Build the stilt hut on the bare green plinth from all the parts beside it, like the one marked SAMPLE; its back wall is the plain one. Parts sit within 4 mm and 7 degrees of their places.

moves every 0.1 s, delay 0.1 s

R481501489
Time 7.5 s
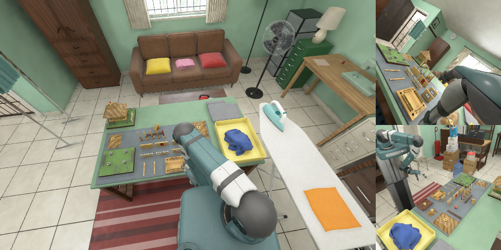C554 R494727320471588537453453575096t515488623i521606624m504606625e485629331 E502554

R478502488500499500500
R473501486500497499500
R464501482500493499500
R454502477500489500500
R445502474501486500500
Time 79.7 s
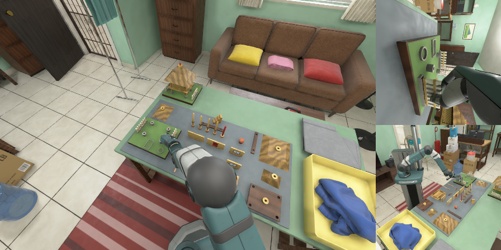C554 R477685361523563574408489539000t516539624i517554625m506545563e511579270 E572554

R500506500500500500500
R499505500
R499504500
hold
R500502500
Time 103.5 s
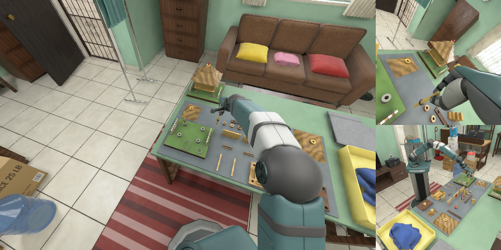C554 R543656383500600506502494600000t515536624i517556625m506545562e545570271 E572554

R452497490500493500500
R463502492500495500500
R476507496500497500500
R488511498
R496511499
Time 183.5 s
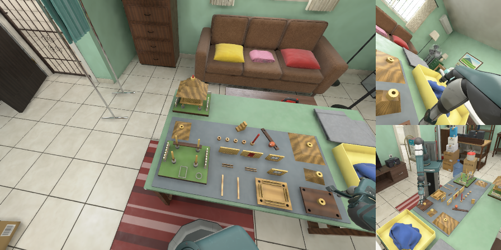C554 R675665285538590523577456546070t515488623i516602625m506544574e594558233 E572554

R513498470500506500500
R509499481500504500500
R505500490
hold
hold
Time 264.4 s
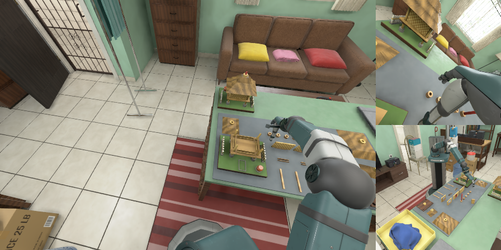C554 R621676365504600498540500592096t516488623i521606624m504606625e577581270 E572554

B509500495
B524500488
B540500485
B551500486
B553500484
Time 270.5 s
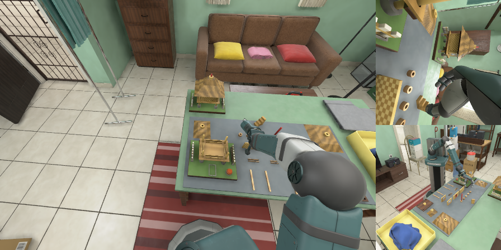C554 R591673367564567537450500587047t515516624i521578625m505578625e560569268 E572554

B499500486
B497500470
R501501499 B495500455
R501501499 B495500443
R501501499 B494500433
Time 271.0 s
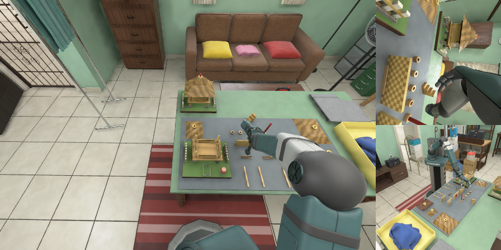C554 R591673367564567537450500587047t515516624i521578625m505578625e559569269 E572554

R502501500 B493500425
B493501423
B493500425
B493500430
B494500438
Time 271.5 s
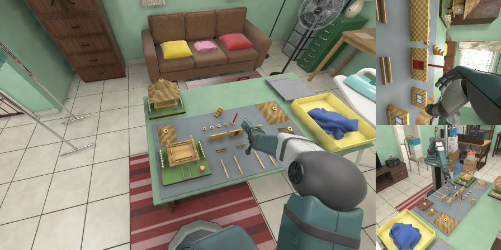C554 R592673367564567537450500587047t515516624i521578625m505578625e558569269 E571554

B495500448
R500501500 B497500462
B498500478
R499501500
R499501500
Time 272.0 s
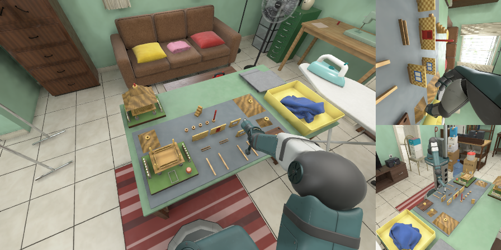C554 R591673367564567537450500587047t515516624i521578625m505578625e560569269 E571554

R499501500
hold
hold
R494501500500500501500t500511500i500490500m500489500
R487501500499500503500t500512500i500489500m500488500
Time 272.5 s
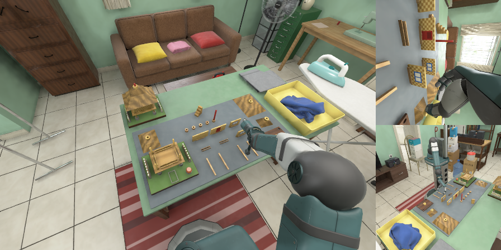C554 R591673367564567537450500587046t515516624i521577625m505578625e560569269 E572554

R475500499499500507500t500501500i500498500m500499500
R463500499498500510500t501509498i500495499m500498499
R453500499497500512500t500503500i500497500m500497500
R448501500497501513500t501510498i500493499m500494499
R445501500496501513500t501520493i499486496m500491497
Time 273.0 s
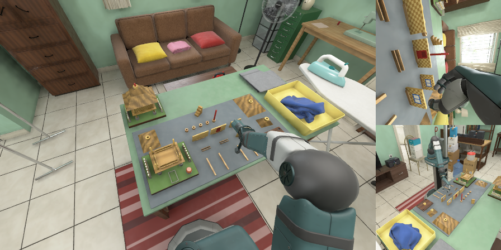C554 R574673367554577534451496587024t516528624i521567625m505567625e554567268 E572554

R444501500496501513500t500503500i500498500m500499500
R443500500495501513500t500507498i500495499m500497499
R443501500495501513500t499488504i501507503m500503502
R443501500494502512500
R444501500494502512500
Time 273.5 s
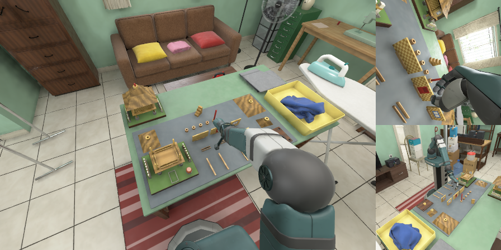C554 R542674366533591525455492589017t515532624i521564625m505565625e542565268 E572554

R445500501494502511500i500502500
R449502500495502510500
R460508500496501507500t500499500
R473514499497501505500
R486515500
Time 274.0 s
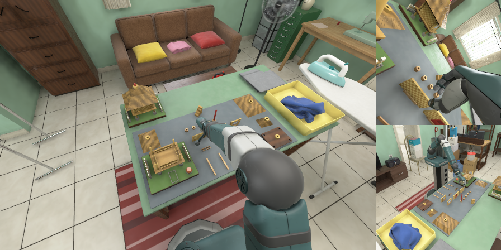C554 R521676366521596517458493591022t515528624i521565625m505565625e534567269 E572554

R494514500
R498509500
R499505499500500500500
R500502499
hold
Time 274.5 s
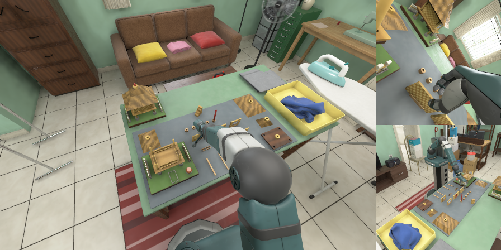C554 R519680366519597516459493591022t515528624i521566625m505565625e532570271 E572554

hold
R500505500
R500509499
R500514499
R500516499
R500515499
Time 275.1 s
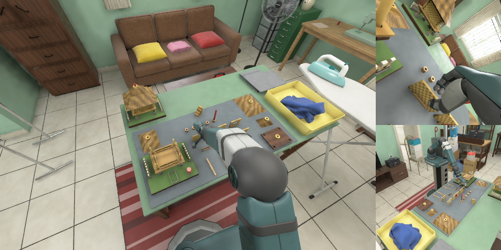C554 R519684366519597516459493591022t515528624i521566625m505565625e532572272 E572554

R500511500
R500506500
hold
hold
Rt500505500i500495500m500495500
hold
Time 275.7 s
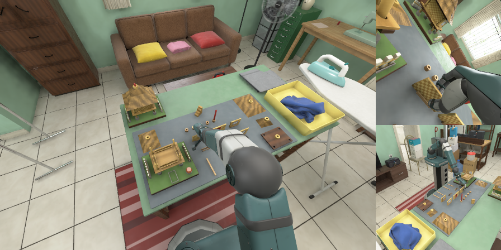C554 R519688366519597516459493591022t515528624i521566625m505565625e532574273 E572554

Ri500495500m500495500
Rt500504500i500495500m500495500
Rt500504500i500495500m500495500
Rt500504500i500495500m500495500
Rt500504500i500494500m500494500
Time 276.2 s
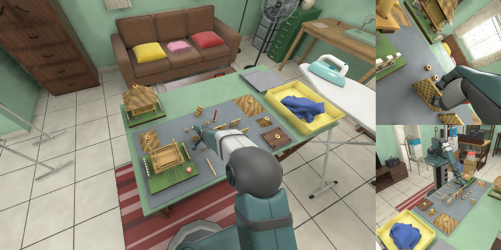C554 R519688366519597516459493591008t515534624i521558626m505557626e532574273 E572554

Rt500504500i500494500m500494500
Rt500503499i500498499m500499499
Rt501508497i499496498m500499498
Rt501514495i499494496m500498497
Ri499493497m500496498
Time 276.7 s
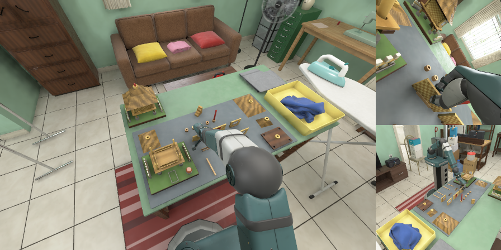C554 R519688366519597516459493591003t515536624i521554626m505554626e532574273 E572554

Rt501513496i499492497m500495498
Rt501512496
hold
Ri500491497
hold
R500500500
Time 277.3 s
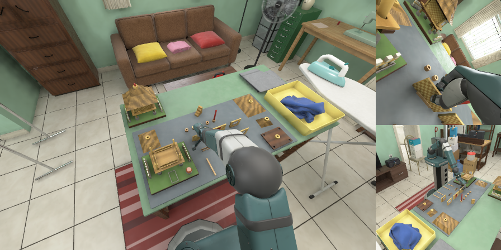C554 R519688366519597516459493591001t515538624i521554626m504554625e532574273 E572554

R500496500
R500490500
R498481501
R495472503500499500500
R488464506500498500500
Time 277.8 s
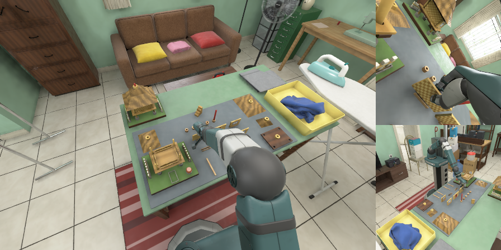C554 R518683366519597516459493591001t515538624i522554626m504554625e532572272 E572554

R483460509500497500500
R482462510500497500500
R484468509
R488478506500498500500
R493488503
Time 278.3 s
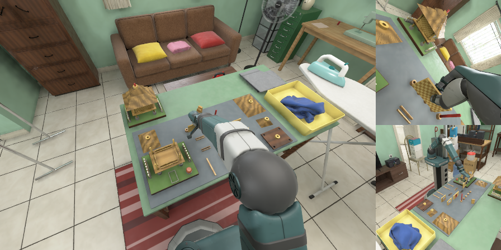C554 R511665370519597517455493589001t515538624i522554626m504554625e530565267 E572554

R496494502
hold
hold
hold
B497500499
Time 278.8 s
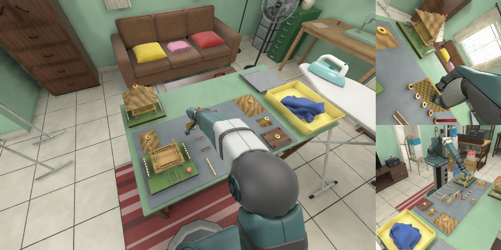C554 R509661371519597517454493589001t515538624i522554626m504554625e530564266 E572554

B487500499
R499501499 B473500500
B459500500
B448500499
B440500499
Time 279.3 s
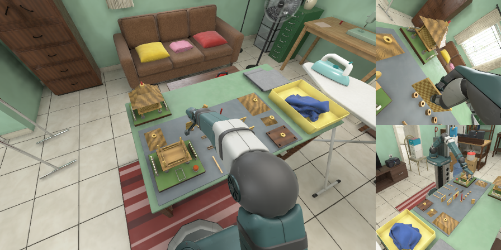C554 R509661371518597517454493588001t515538624i522554626m504554625e532564267 E571554

B436500500
B435500500
B439500500
B445500500
B455500500
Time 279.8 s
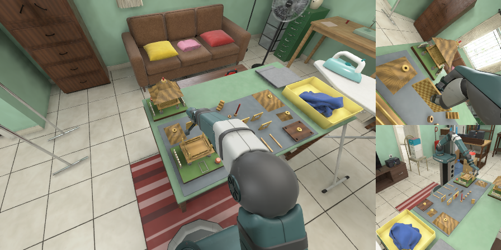C554 R509661371519597517454493588001t515538624i522554626m504554625e533564267 E572554

B467500500
B482500500
hold
hold
hold
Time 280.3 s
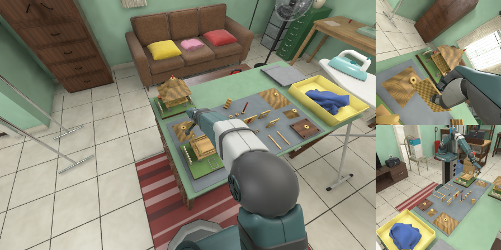C554 R509661371519597517454493589001t515538624i522554626m504554625e530564266 E572554

hold
hold
hold
hold
R502497496
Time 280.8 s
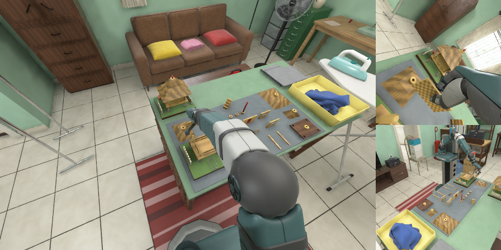C554 R509661371518597517454493588001t515538624i522554626m504554625e530564266 E572554

R505491491
R511482484500501500500
R516475478499502500500
R519470473499503500500
R519471473499503500500
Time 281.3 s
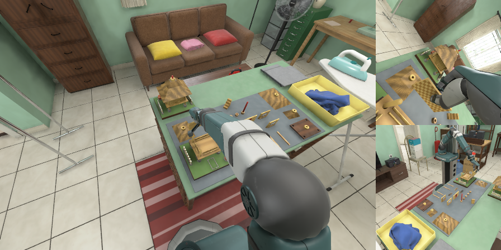C554 R514653364519597517456493589001t515538624i522554626m504554625e532557260 E572554

R517481476499502500500
R513493482498502500500
R508504491
R504509497
R501508500
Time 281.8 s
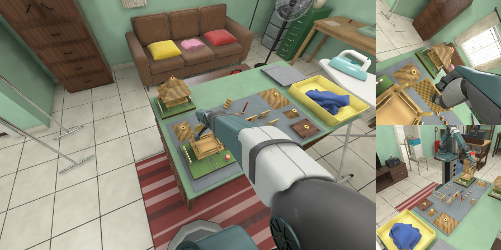C554 R520647355519597515459494591001t515538624i522554626m504554625e535548250 E572554

R500505500
hold
hold
hold
R501505500
R501510499501500500500
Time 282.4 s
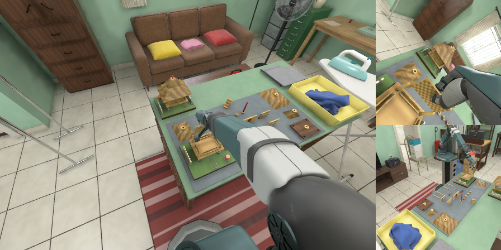C554 R520649355519597514459495591001t515538624i522554626m504554625e535549251 E572554

R500517499
R500522500
R500526500
R500526500
R500520500
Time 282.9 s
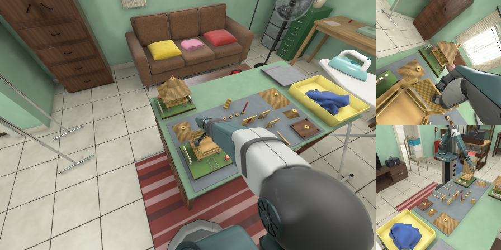C554 R520658355519597515459494591001t515538624i522554626m504554625e535552255 E572554

R500512500
R500507500
hold
R500502500
hold
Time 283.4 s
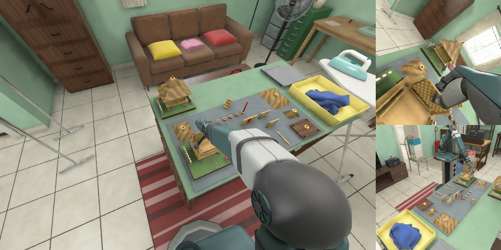C554 R520663355519597515459494591001t515538624i522554626m504554625e534555258 E572554

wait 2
Rt502512496i499491496
R500503499
R500505499
R500507500
R500507500
R500507500
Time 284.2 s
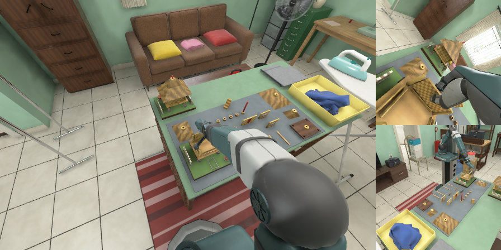C554 R520665355519597515459494591001t516538624i522554625m504554625e534556259 E572554

R500506499
R500504500
R500503500
hold
hold
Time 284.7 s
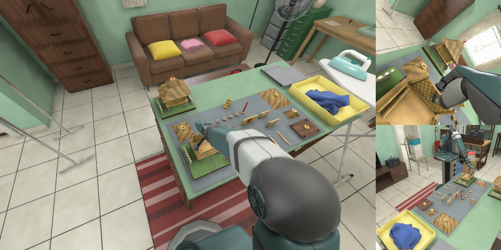C554 R520667355519597515459494591001t516538624i522554625m504554625e534557260 E572554

Rt501509497i499493497m500497498
Rt500503499i500498499m500499499
Rt500499500i500501500m500501500
Rt500497500i500503500m500503500
Rt500495500i500505500m500505500
Rt500491500i500510500m500509500
Rt500494500i500508500
Rt500497500
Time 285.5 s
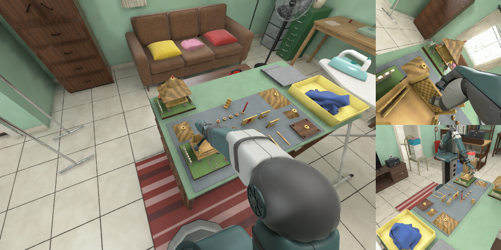C554 R520667355519597515459494591013t515532624i522560625m504560625e534557260 E572554

R500500500
R500495500
R500488500
R502478502
R504473506
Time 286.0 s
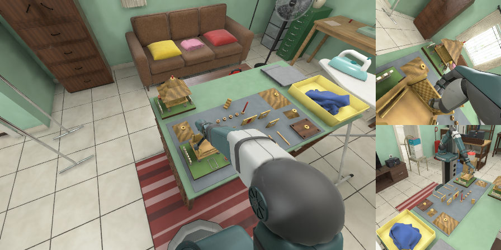C554 R520664355519597515459494591021t515529624i522565625m504565625e534555258 E572554

R510478518500502500500
R517489529499504500500
R523503540499505500500
R526513545500505500500
R525519543501504500500
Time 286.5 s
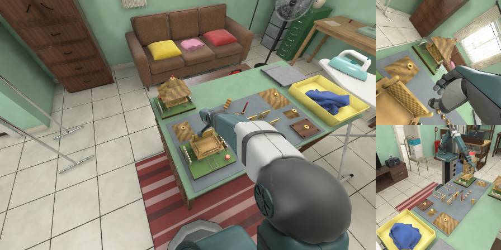C554 R526656366520597513463495593021t515529624i522565625m504565625e537558261 E572554

R523519537501504500500
R516515526501503500500
R511510517
R505506508
hold
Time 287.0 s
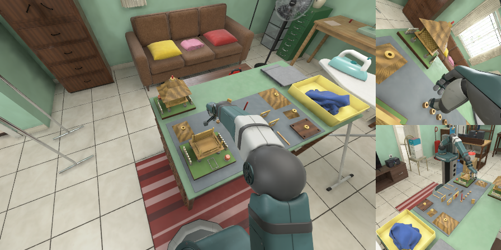C554 R536664382521597512469495595021t515529624i522565625m504565625e540572272 E572554

hold
hold
hold
hold
B507500503
B518500508
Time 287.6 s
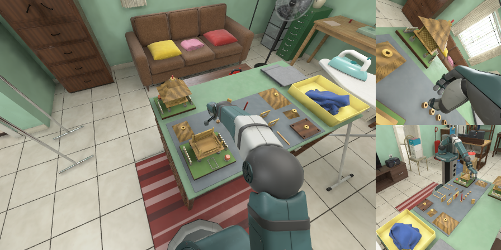C554 R536664383521597513469494595021t515529624i522565625m504565625e540573273 E572554

B532500515
B544501520
R500501500 B555501525
B561502527
R500501500 B566502529
